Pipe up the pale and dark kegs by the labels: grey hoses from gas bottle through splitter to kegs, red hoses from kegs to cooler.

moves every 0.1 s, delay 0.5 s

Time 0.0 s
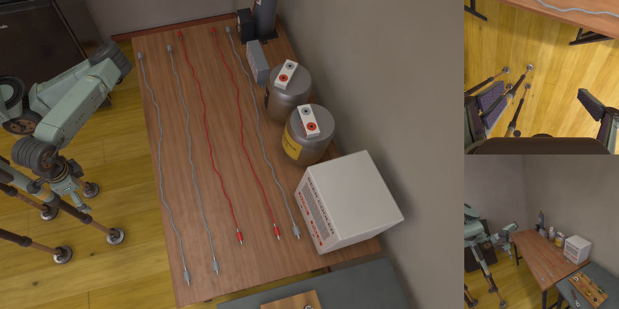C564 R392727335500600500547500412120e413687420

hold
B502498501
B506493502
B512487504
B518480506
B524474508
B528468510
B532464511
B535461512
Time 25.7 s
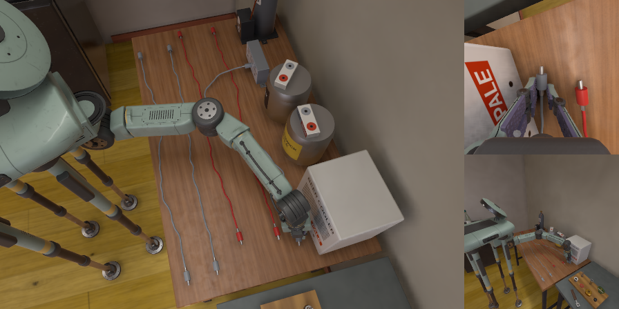C564 R554769314521598495402521499018e485711387

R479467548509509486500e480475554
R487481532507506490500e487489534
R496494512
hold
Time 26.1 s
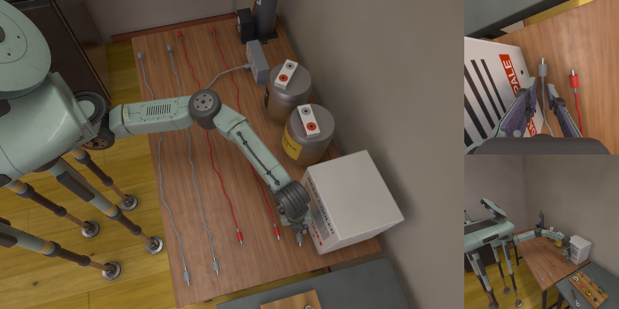C564 R552757316523597495403523500019e483704392

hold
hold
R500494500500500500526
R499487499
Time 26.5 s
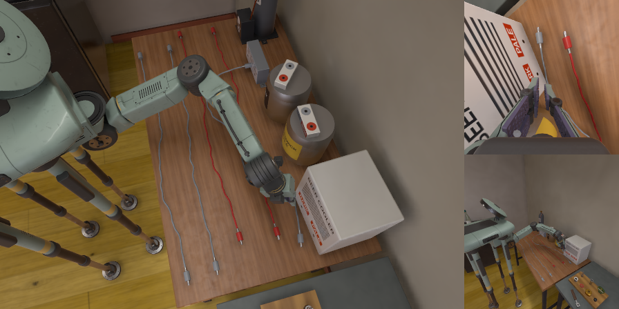C564 R544742334541591502410541514010e476693412

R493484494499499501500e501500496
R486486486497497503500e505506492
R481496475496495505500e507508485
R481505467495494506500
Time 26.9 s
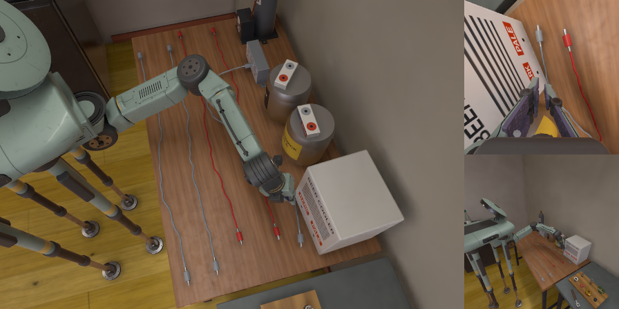C564 R544742334541591502409540514010e476694412

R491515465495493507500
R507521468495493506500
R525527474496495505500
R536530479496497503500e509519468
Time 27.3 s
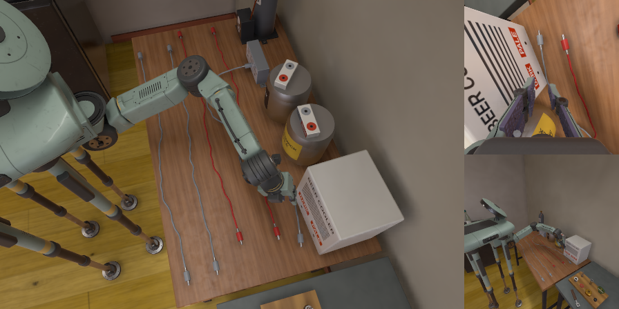C564 R542737333540592502409539512025e477694411

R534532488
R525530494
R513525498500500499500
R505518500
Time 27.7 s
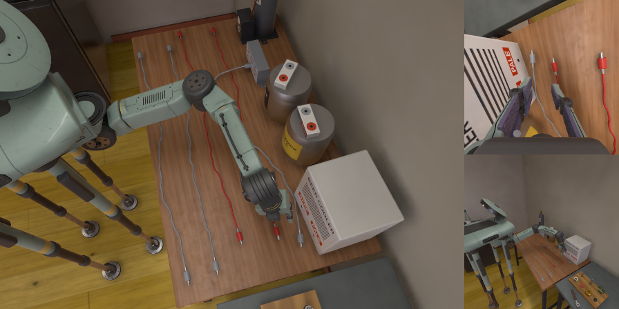C564 R538741318531595498405531500036e481699400

R501509501
hold
hold
hold
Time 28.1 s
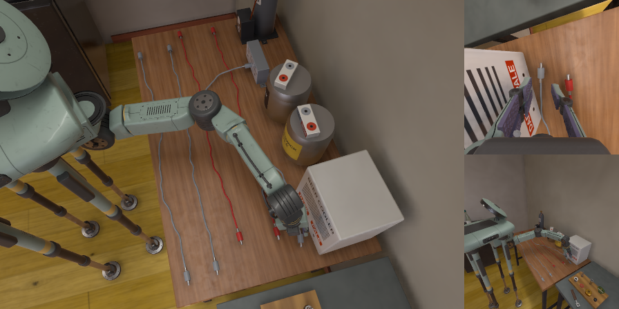C564 R551754312527596496404527496036e484707389

hold
R501504500500500500490
R502509501
R504515501500501501500
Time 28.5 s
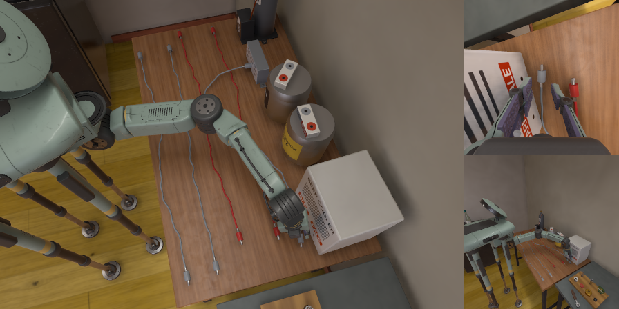C564 R552759312528596496404528496036e484709389

R505518501
R505518501500501500500e501508500
R504517501e501504499
R504511500e500502499
R502506499e500503499
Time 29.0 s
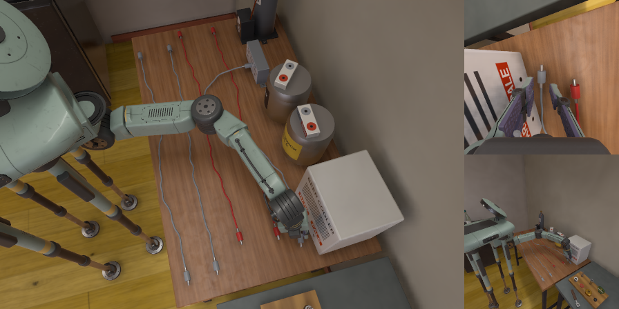C564 R553761312528596496404528497026e484710389

R501503500
hold
hold
R500500500500500500484
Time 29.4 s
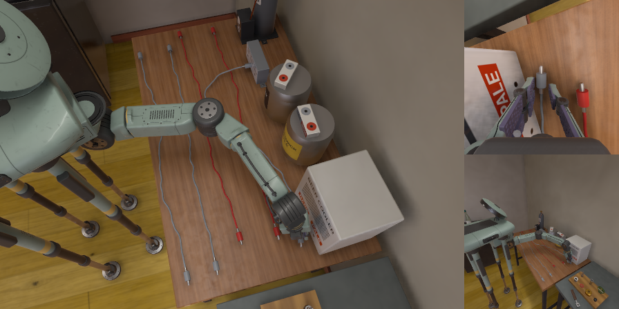C564 R555769312527596496404527498026e485714388

hold
hold
hold
hold
hold
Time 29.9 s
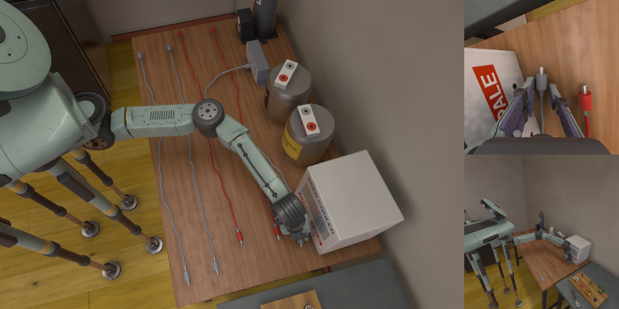C564 R555770312527596496404527498026e485715388

hold
hold
R500493500
R500484500
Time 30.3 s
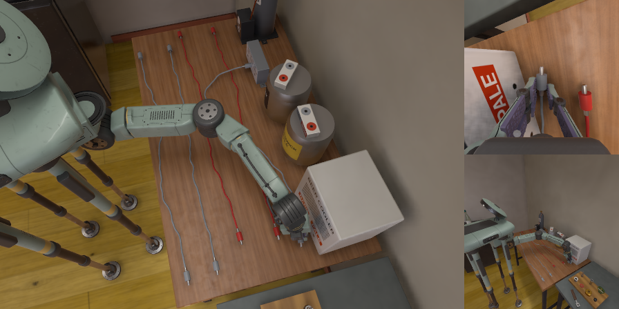C564 R555770312527596496404527498019e485715388

R498472503
R495463507
R489459520e495478522
R483459533e492476537
R478461545e489478547
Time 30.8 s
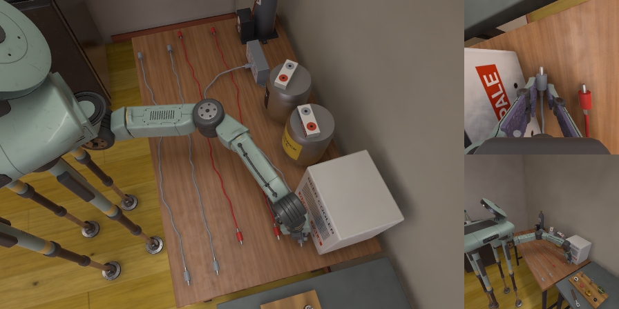C564 R555769312527596496404527498018e485714388

R477464550e485481551
R478468554e481484552
R480469556501500500500e479485549
R483472557505503497500e476485545
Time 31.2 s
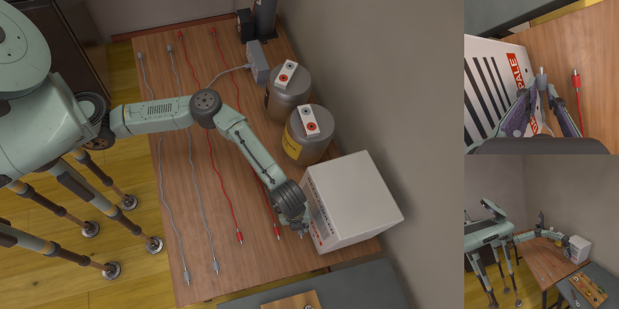C564 R553755316528596495404528498018e484708392

R486472558510507492500e472482543
R488473561517510487500e468478540
R491473562523513484500e468483538
R493475561526513483500e470490534
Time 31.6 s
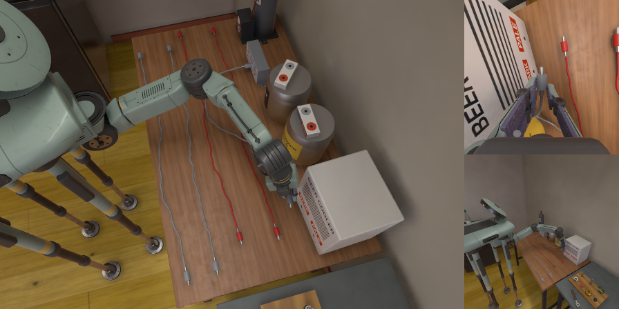C564 R543738339529596495404528498018e478699413

R496476562529512484500e468491532
R499476563531510485500e470496529
R501476565533508486500e467493527
R503478563533506488500e470498525
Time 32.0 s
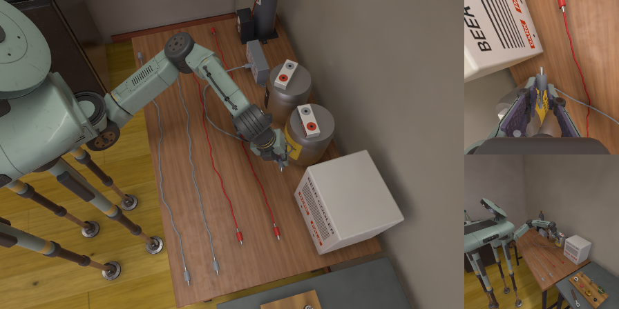C564 R537726364543590507410541514018e466692432

R505478564534505489500e471501523
R508481564535503491500e475508521
R511483565536501492500e479515520
R514487563535499493500e483516517
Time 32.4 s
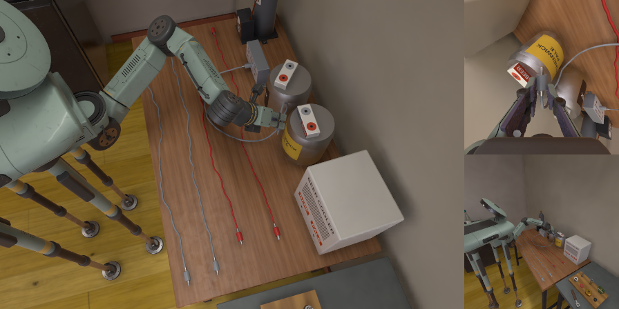C564 R536716390565569532426547548018e453688446

R516492558531497495500e487515514
R517502547522497496500e492512509
R518510538513498498500
R515514524506499499500
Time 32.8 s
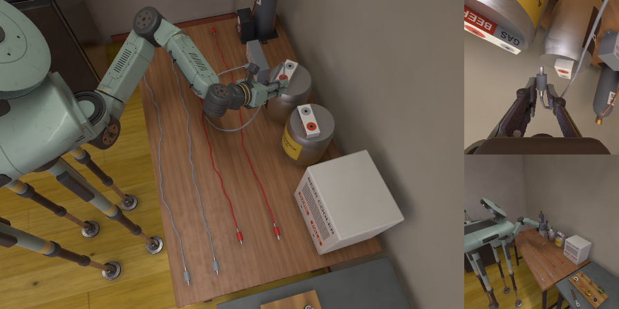C564 R539707417576536554436527572018e441689456

R510514513
R505509504
R502504501
hold
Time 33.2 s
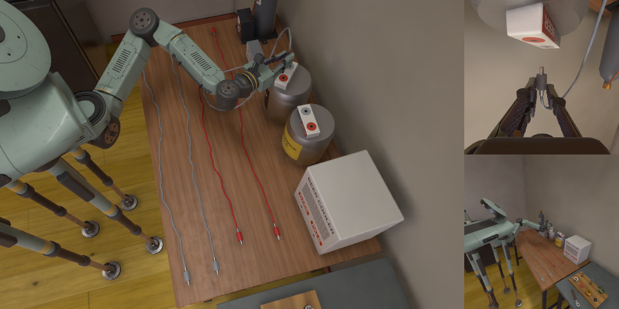C564 R545705439575508565434502575018e435695462

hold
R500500500
hold
hold
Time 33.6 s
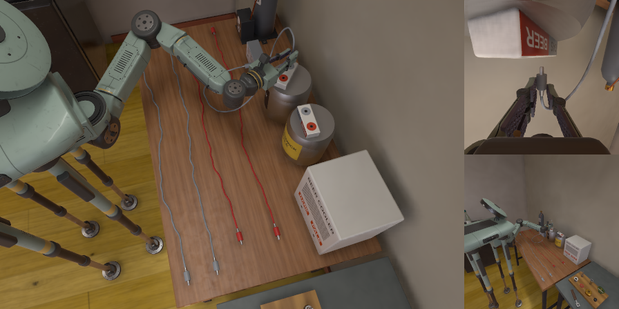C564 R549710445575505566434500575018e435698463

hold
R500506500
R501512499
R501513499
R500512500
R500510500
R500510500499500502500
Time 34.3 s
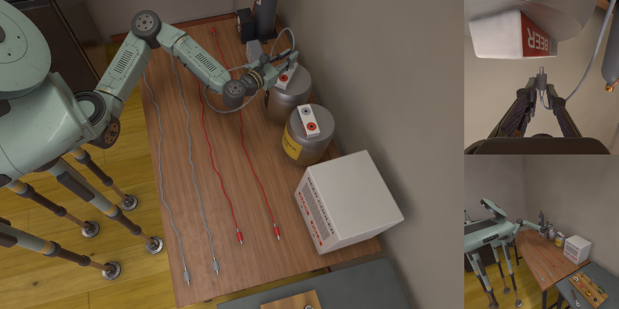C564 R549710445575505566434500575018e435698463

R501512501
R501515501498500503500
R501516502498500504500
R501517502
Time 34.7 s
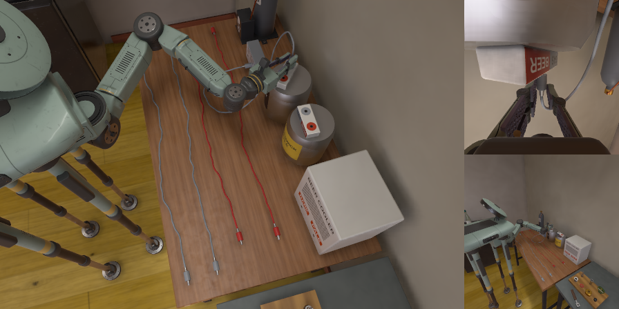C564 R549714444575505566434500575018e436701463

R501517502
hold
R501513501498500503500
R501510501498500502500
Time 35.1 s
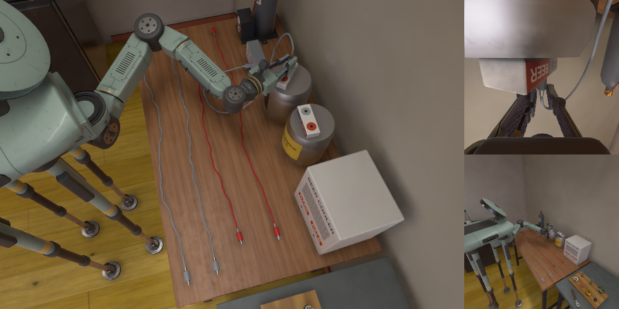C564 R549716444575505566434500575018e436702463

R501506501499500501500
R501503501
hold
hold
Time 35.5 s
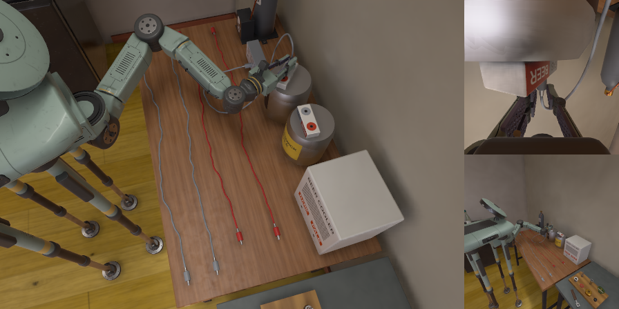C564 R549716444575504566434500575018e436702464

R501505501499500501500
R501508501498500503500
R501512501498500504500
R501517502498500505500
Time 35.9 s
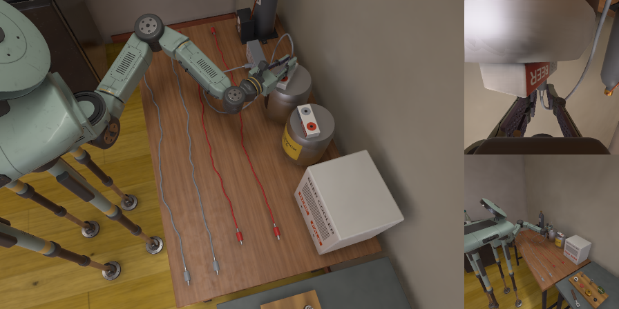C564 R549716444575504566434500575018e436702464

R501521502497500505500
R501525502496499506500
R501525502
R501520502
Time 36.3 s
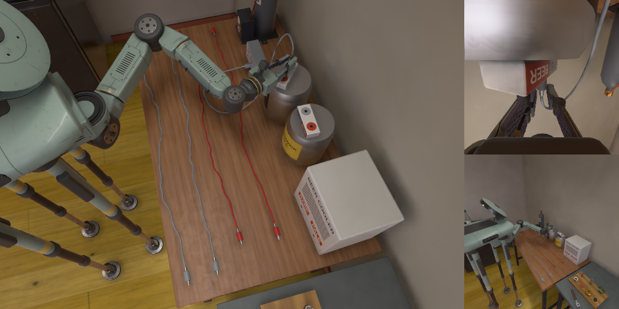C564 R549716444575505566434500575018e436702464

R501514502498500504500
R501508501499500502500
R501505501499500501500
R501503501500500500500
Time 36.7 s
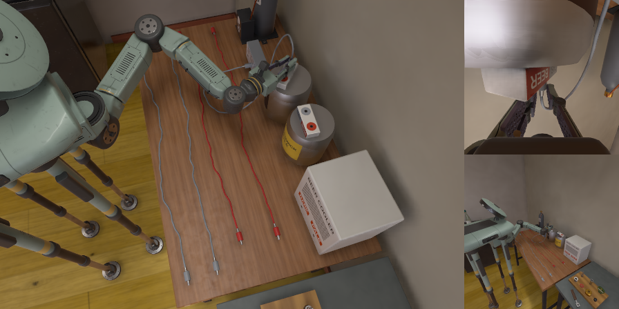C564 R549717444575505566434500575018e436703464

R501502501
hold
hold
R502500501
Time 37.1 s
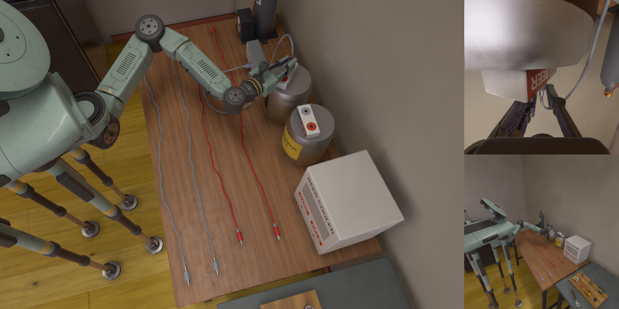C564 R549717444575505566434500575018e437703464

R502499501
R502498500
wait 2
R500500500500500500500
hold
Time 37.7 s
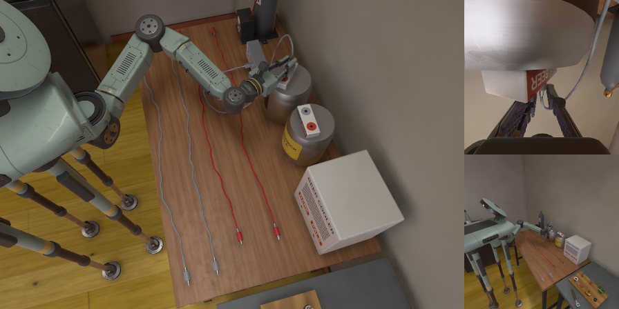C564 R549717444575505566434500575018e436703464

hold
hold
R500500500500500500518
R501499500
hold
R501499500
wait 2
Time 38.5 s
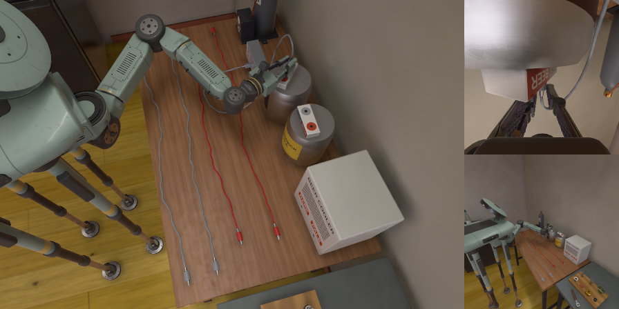C564 R549717444575505566434500575018e437703464

hold
hold
R498500498
R492500492
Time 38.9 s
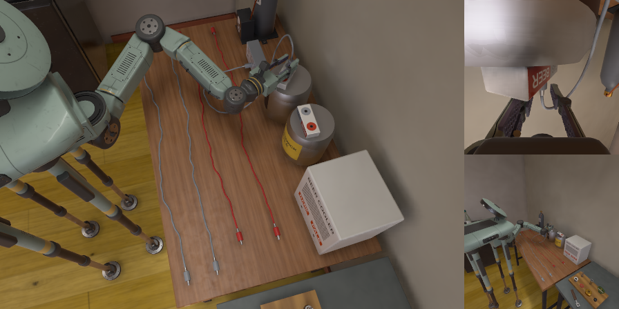C564 R550717444575505566434500575036e437702463

R483499485
R475498479499500501500
R468498472495500505500
R462499466489500512500
R459500462483500517500
R461501460479500519500e505492495
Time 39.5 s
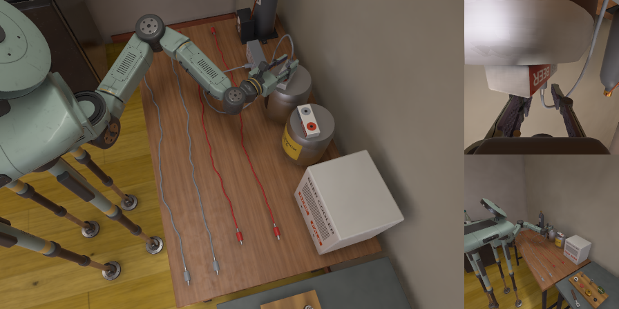C564 R549717443575505566434500575036e437702463

R468504456476499516500e511484488
R479507446473496510500e520478481
R490511437471494505500e527477474
R499514434469492503500e535491472
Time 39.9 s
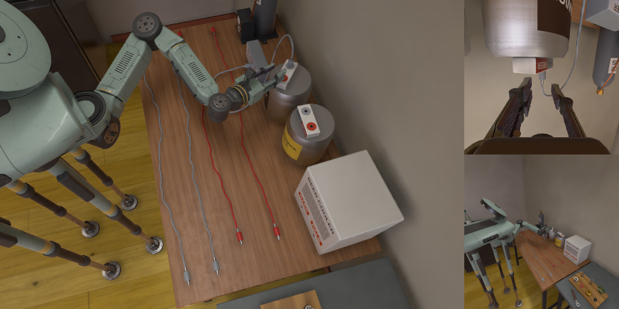C564 R535716432574516565434501575036e435700464

R504516432467490505500e539500470
R508517433468489507500e537502469
R511517432469488508500e538509467
R512518433470487509500e539520466
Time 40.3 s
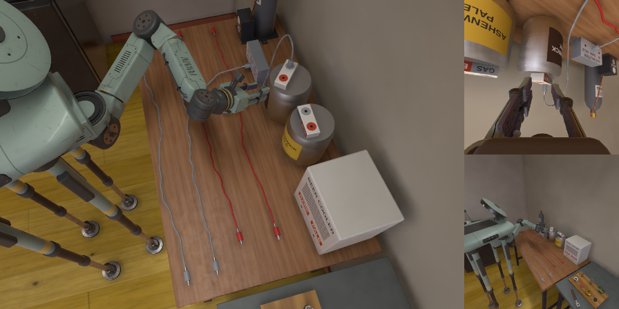C564 R523717416568548556433509574036e439695459

R513519433471486511500e538525464
R514519435473486513500e534526463
R514520435474485515500e531525460
R514523437476484516500e528526458
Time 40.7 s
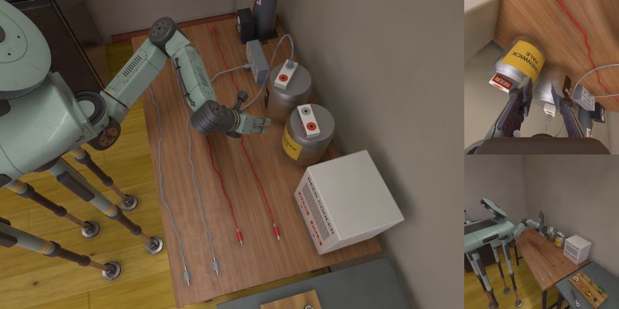C564 R523724385556575534422535551036e454692447

R514526437478483517500e524526458
R514530440481483518500
R513533448485486515500
R510538461490490510500
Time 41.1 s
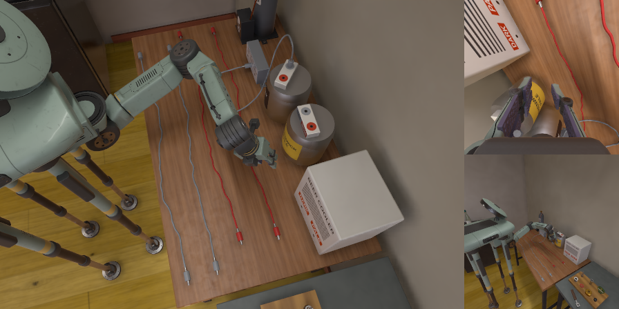C564 R528732357538592509409536518036e470701431

R506537477495495505500
R503530490498498502500
R501519498
R501509501
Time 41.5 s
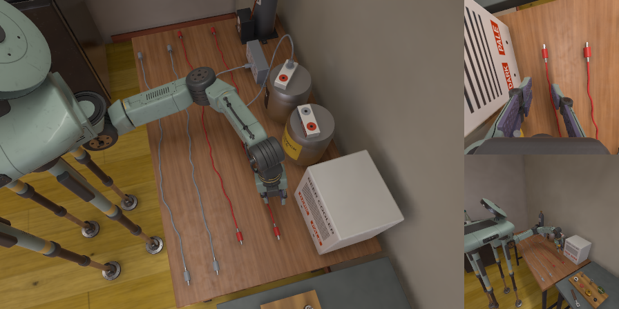C564 R533742330514598485402512487036e480712413

hold
hold
R500500500
hold
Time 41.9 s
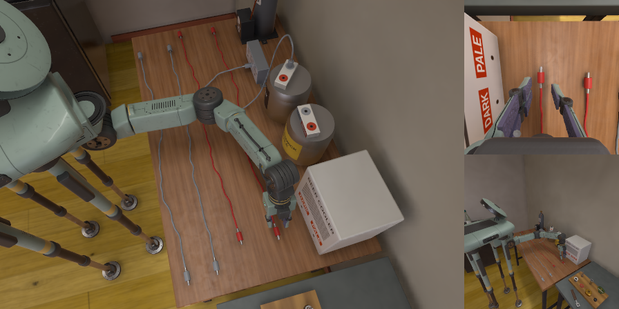C564 R536756319505597478403499477036e483722404

hold
R500504500500500500492
R500509500e500502503
R500515500e499503504
R500518500e499508503
R500519500500499500500e499510503
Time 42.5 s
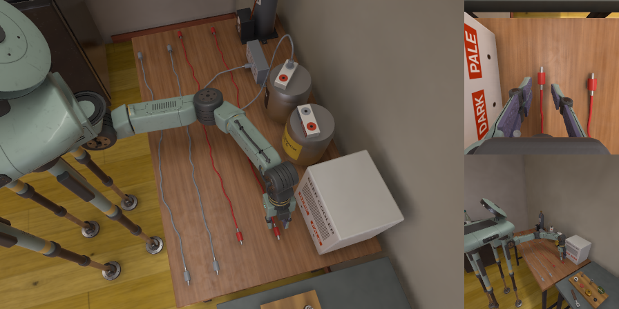C564 R536759319505597477403500477036e483723405

R500517500e499508503
R500512501e499508502
R500507501e499505502
R500503500
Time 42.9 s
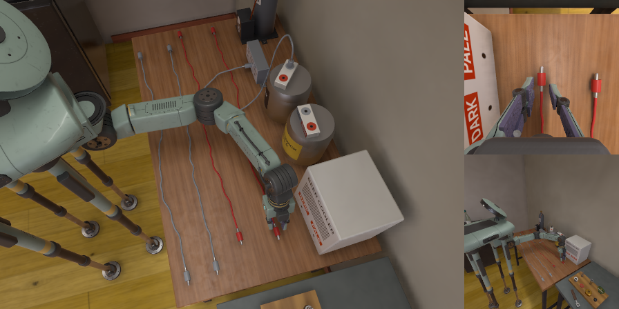C564 R536762319505597477403500477028e483724405

hold
hold
R500500500500500500481
hold
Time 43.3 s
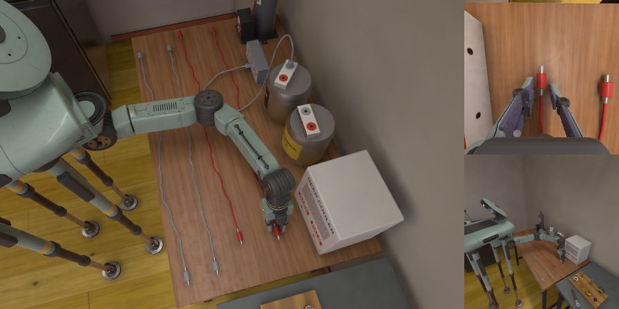C564 R536769319506597477403500476028e483728406

hold
hold
hold
hold
hold
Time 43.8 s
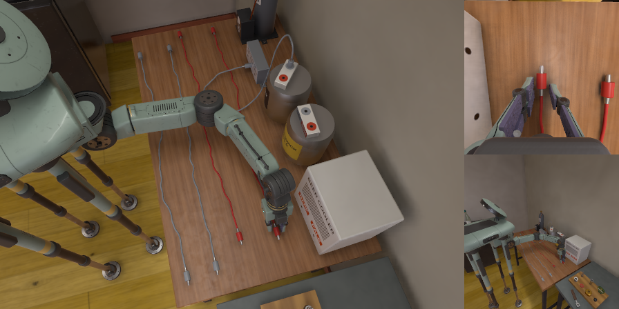C564 R536770319506597477403500476027e483728406

hold
R500492500
R500484500500499500500
R500480500500490500500
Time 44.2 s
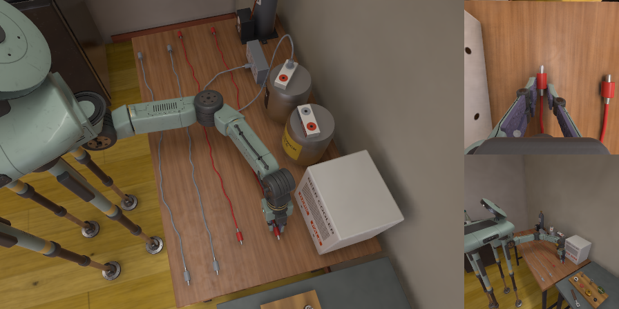C564 R536770319506597477403500476018e483728406

R500482501500479500500
R500487503500469500500
R500492505500463500500e499491505
R501498507500460500500e499490504
R501500508500460500500
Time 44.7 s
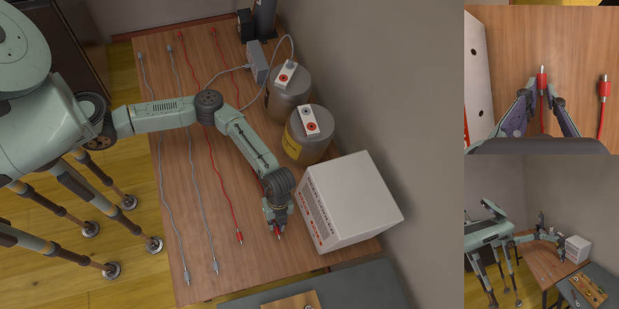C564 R536768319506597477403500476018e483727406

R500502509500460501500
R500501509500460501500
R501502508500460500500e501494494
R502503507500460500500
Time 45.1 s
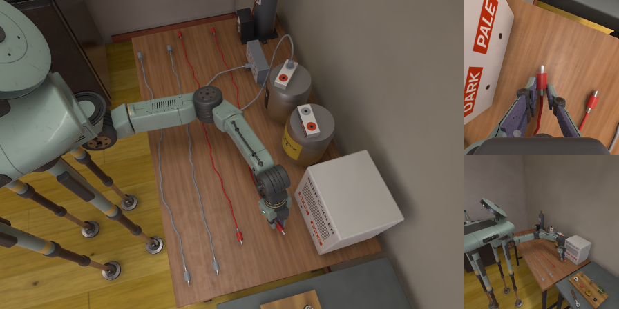C564 R536761320513597481417500445018e483723407

R504502507500463500500
R506502506500468500500
R509503505500479500500
R511504504500490500500
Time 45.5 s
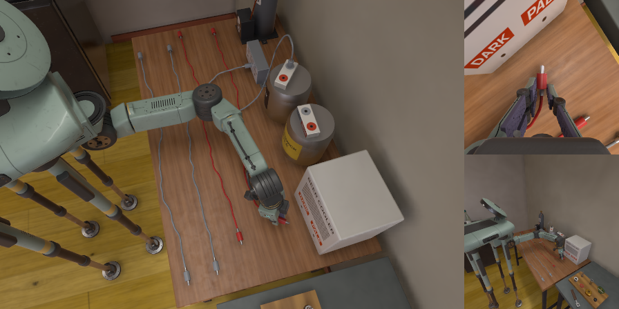C564 R536761324522597492467500405018e483721407

R508502503500496500500
R503501501
hold
hold
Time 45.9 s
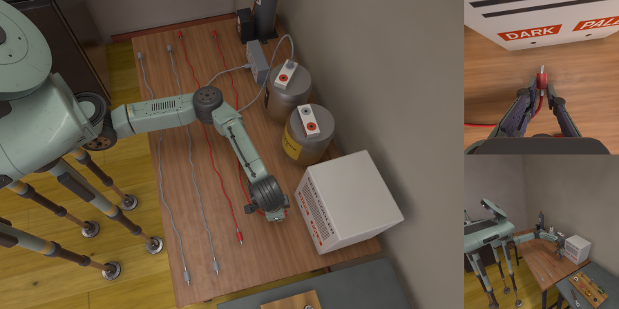C564 R538762327523597504520500402018e484720403

hold
hold
R505500502
R510500504e500496499
